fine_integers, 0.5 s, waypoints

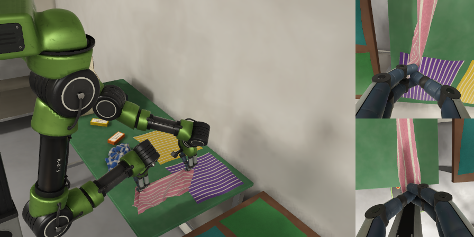R 368 -113 190, 14 0 -99, 0 -100 0, 0, tips 0 -7 144, 12 -4 145, -12 0 146. L 601 -113 191, 14 0 -99, 0 100 0, 0, tips 0 1 143, 12 -3 147, -12 2 145. Base. Camera -130 -890 1071, 55 66 -52, 80 -60 9
36807,-11317,19002,-31309,-48,-2250,0,0,-659,14360,1151,-441,14462,-1152,-44,14593,60124,-11307,19056,77,30013,70,0,0,118,14277,1151,-339,14653,-1152,175,14510,0,0,0

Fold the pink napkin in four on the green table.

36436,-11309,19167,-31306,-46,-2308,0,0,1803,12853,1151,-2141,13363,-1152,-2197,13246,59768,-11332,19228,85,29981,77,0,0,-2114,12801,1152,1870,13415,-1152,2123,13318,12,3,-3
